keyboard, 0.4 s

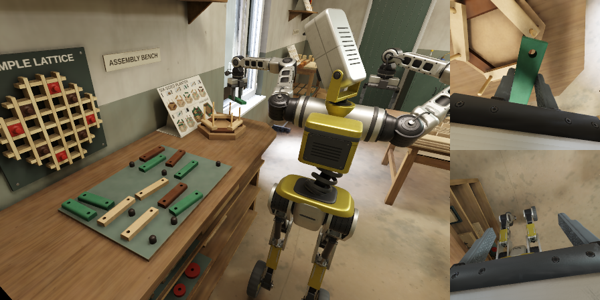R 712 337 1079, 0 100 0, 89 0 -46, 110. L 83 434 1396, 0 100 0, 84 0 54, 35. Base. Camera 632, 2 49 87, 100 -3 0

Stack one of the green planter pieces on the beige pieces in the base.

L> a11 f21 w18 x9
